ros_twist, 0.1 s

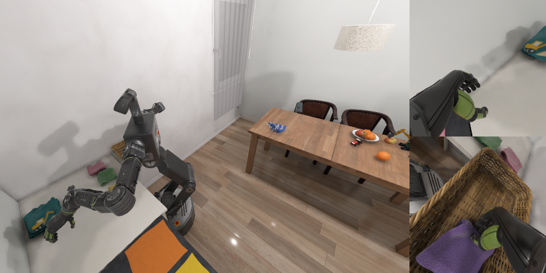R 217 -443 797, -27 -21 -94, 74 58 -34, 8, tips 18 37 123, 21 61 125, 4 60 125, -13 60 122, -28 61 109. L 406 459 962, 13 7 -99, -85 -50 -14, 51, tips 15 -14 124, 21 -80 125, 4 -80 125, -13 -80 122, -28 -82 110. Base. Camera -252 953 1774, -14 -80 -58, -98 19 -4

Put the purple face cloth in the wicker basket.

right_twist: {linear: {x: 0.008, y: 0.003, z: 0.007}, angular: {x: 0.00, y: 0.00, z: 0.00}}
right_gripper: {position: 0.033}
right_thumb: {thumb_x: -0.010, thumb_y: -0.044, thumb_z: 0.003}
right_index: {index_x: 0.000, index_y: 0.030, index_z: 0.006}
right_middle: {middle_x: 0.000, middle_y: 0.021, middle_z: 0.004}
right_ring: {ring_x: -0.003, ring_y: 0.027, ring_z: 0.004}
right_little: {little_x: 0.005, little_y: 0.021, little_z: 0.000}
left_twist: {linear: {x: 0.000, y: 0.000, z: 0.000}, angular: {x: 0.00, y: 0.00, z: 0.00}}
left_gripper: {position: 0.052}
left_thumb: {thumb_x: 0.000, thumb_y: 0.000, thumb_z: 0.000}
left_index: {index_x: 0.000, index_y: 0.000, index_z: 0.000}
left_middle: {middle_x: 0.000, middle_y: 0.000, middle_z: 0.000}
left_ring: {ring_x: 0.000, ring_y: 0.000, ring_z: 0.000}
left_little: {little_x: 0.000, little_y: 0.000, little_z: 0.000}
cmd_vel: {linear: {x: 0.000, y: 0.000}, angular: {z: 0.00}}
